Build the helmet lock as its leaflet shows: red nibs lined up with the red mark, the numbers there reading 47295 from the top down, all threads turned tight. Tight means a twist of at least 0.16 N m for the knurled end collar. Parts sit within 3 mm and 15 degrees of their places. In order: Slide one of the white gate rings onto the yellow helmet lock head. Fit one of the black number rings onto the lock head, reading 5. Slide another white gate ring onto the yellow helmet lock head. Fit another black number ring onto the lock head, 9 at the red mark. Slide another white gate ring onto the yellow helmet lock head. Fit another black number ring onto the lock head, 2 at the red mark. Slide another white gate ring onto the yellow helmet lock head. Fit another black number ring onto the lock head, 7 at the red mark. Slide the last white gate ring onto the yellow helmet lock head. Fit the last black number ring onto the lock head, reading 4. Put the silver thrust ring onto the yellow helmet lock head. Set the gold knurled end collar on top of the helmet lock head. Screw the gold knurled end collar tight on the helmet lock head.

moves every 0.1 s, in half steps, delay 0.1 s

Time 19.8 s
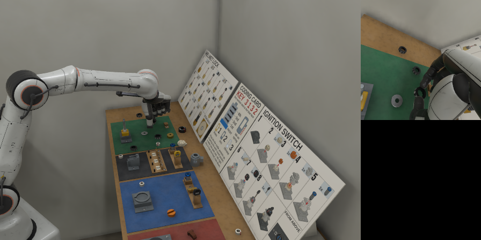C528 R467681584502600504510496599011t524543654i525587657m509562597r486559586l469557578e384599489

R453464480499464503500
R453468478499464503500
R451468480499464503500
R449466479499462504500
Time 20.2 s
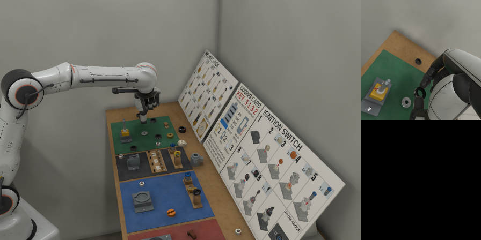C528 R456674580501600504483496598011t524543654i525587657m509562597r486559586l469557578e382597487

R449466479499462504500
R451470480497466503500
R451472480497468503500
R459482484499472503500
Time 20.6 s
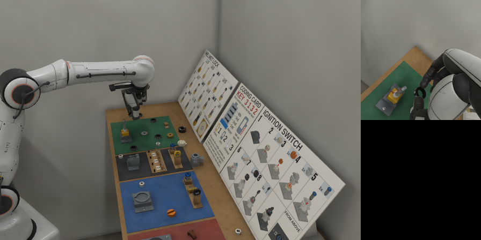C528 R446667575500600504457497590011t524543654i525587657m509562597r486559586l469557578e380596486

R472494486499478503500
R482500491497488505500
hold
R497500499499498503500
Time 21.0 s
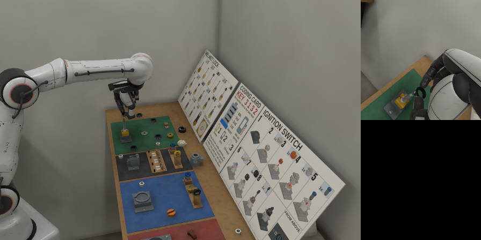C528 R442666574499600503448496585011t524543654i525587657m509562597r486559586l469557578e380596486

hold
hold
R497502497498492501500
R494504496496484499500
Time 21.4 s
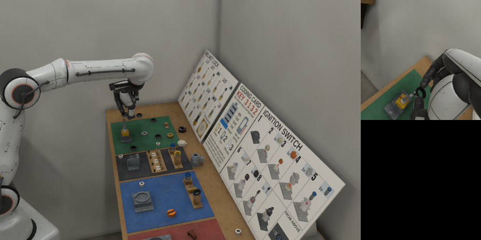C528 R441667574498600503445497584011t524543654i525587657m509562597r486559586l469557578e381597487

R492508496495478497500
R490510495495474497500
R492526496496482499500
R495542497496492501500
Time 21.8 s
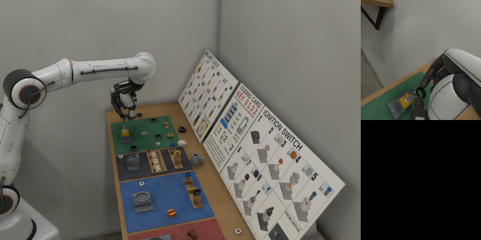C528 R440670573500600499433500574011t524543654i525587657m509562597r486559586l469557578e384599490

R497550499
R499548498
R499534496
R499522496
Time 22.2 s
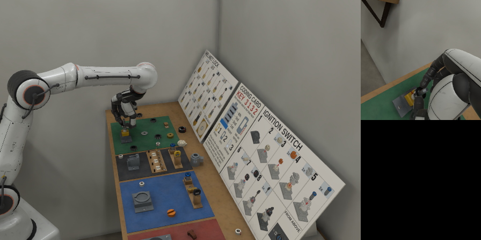C528 R440681573499600498432501573011t524543654i525587657m509562597r486559586l469557578e385600492

R499510498
R501504497t501502500
R502500499
R501500502
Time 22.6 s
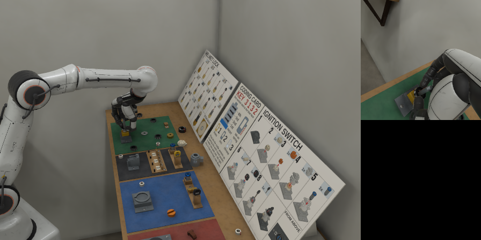C528 R440682573499600498432501573011t525542655i525587657m509562597r486559586l469557578e386600492

R496500501
R494498500
R494498496
R497500492502498499500
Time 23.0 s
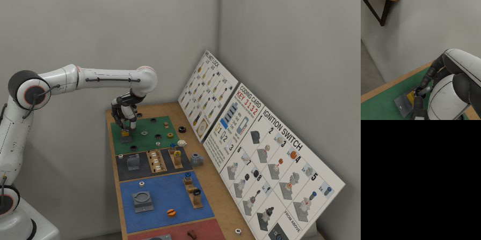C528 R439682573499600498432501573011t525542655i525587657m509562597r486559586l469557578e385600492

R502500493
R506500498
R505502503
R502502506
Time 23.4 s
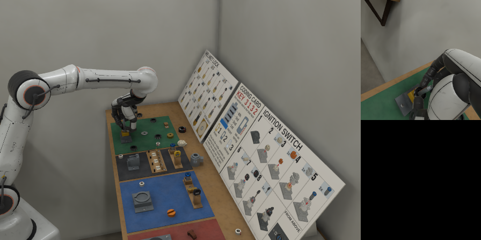C528 R440683573499600499432500573011t525542655i525587657m509562597r486559586l469557578e386600492

R497500503
R491500499
R491498492
R494500489
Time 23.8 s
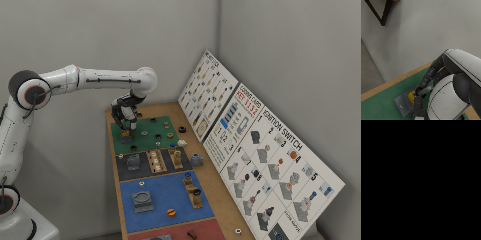C528 R439683573499600499432500573011t525542655i525587657m509562597r486559586l469557578e385600492

R502500493
R506500498
R508500504
R504498507
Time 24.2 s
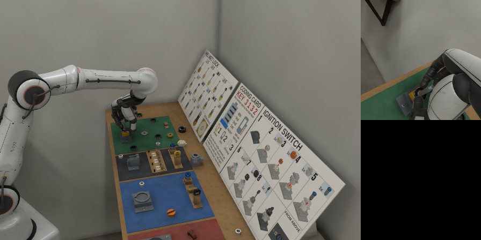C528 R440684573499600499432500573010t525543655i525587656m509562597r486559586l469557578e386600492

R497500503
R491500499
R490500495500496500500
R493500492500488500500t500503499i500498499
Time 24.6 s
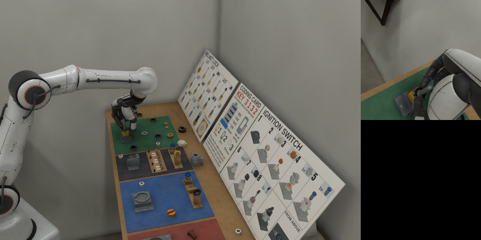C528 R439684573499600499431501572010t525543655i525586656m509562597r486559586l469557578e386600492

R499504496500482500500
R502508499500480500500
hold
R500504500t500502500
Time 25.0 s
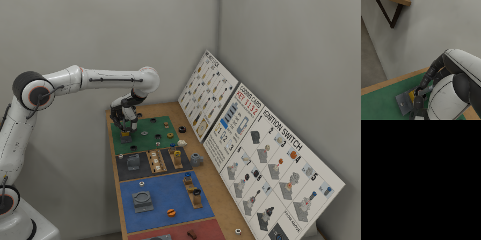C528 R440684573500600499423501564010t525543654i525587656m509562597r486559586l469557578e388602494

R499504498500514500500
R501504497500526500500
R501502497500520500500
hold
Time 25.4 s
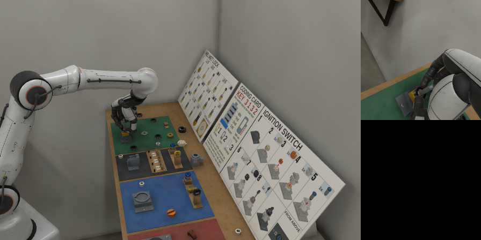C528 R440684573499600498431501573010t525543654i525587656m509562597r486559586l469557578e386601493

R499502496502502499500
hold
hold
R499502498500510500500
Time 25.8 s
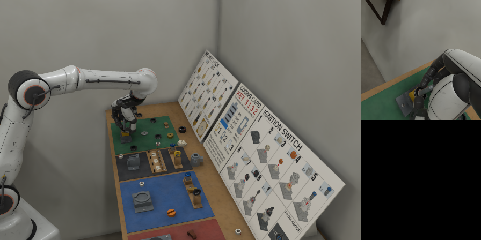C528 R440684573500600499432501573010t525543654i525587656m509562597r486559586l469557578e386600492

R499502498500520500500
R501502496500526500500
R501502496502530499500
R499502498502526499500
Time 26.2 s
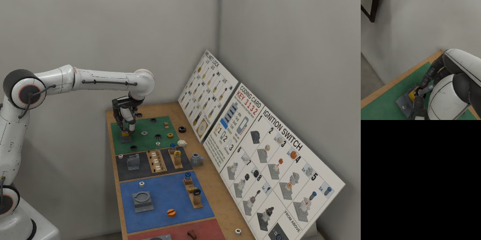C528 R440684573499600498446501584010t524543654i525587656m509562597r486559586l469557578e382598489

R499502498502518499500
hold
hold
hold
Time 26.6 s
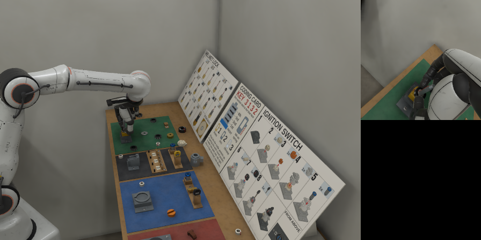C528 R440684573499600499453500588010t525543654i525587656m509562597r486559586l469557578e380596487

R497502497500502500500t500501500i500498499
Rt499500500i500499500
R499500498t500499500i500501500
R499500498500498500500t501498500i500502500
R499498498t501497500i500503500
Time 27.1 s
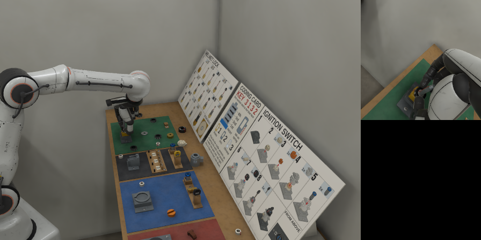C528 R440684573499600499454501589011t524543654i525588657m509562597r486559586l469557578e380596487

R499490498t500497500
R499474498502504499500t500499500
R499456498504510499500
R499432496506514500500i500502499m500500502r500499502l500500502
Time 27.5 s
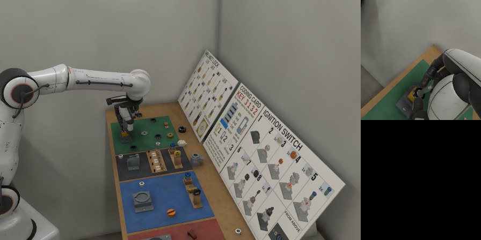C528 R440681573499600499455500589015t525540654i525591657m509562597r486559586l469557578e378595486

R499416490506516500500m500500505r500498504l501499503
R499434458504518499500m500500506r500498504l501498504
R499468427502520499500t500501501m500500505r500500503l501499503
R499504408501520502500i500500501r500500503l500500503
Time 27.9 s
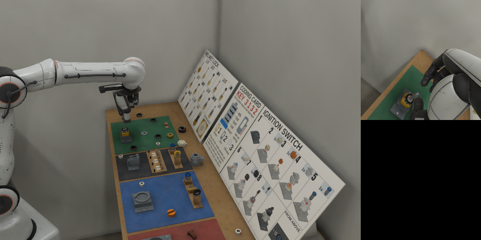C528 R440667567500600503467497594016t525540654i525593656m509562603r486557591l470555582e369592477

R499528401501520502500m500500502
R500540405498520501500
R500542410498520501500
R499546427498516501500
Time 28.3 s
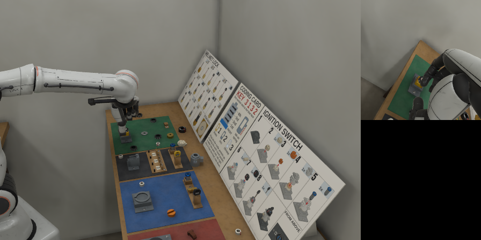C528 R440673547500600505482495598015t525541655i525593657m509562605r486557593l470556584e358589469

R499550446496514499500r499500501
R500548468496510499500
R499540485497508499500
R498524494
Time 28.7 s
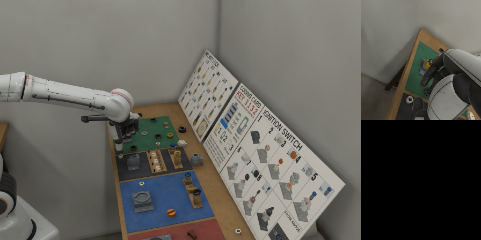C528 R440683536500600504492496600015t525541655i525593657m509562605r486557594l469556585e355589468

hold
R500498500
hold
R500502500t500502500i500497500
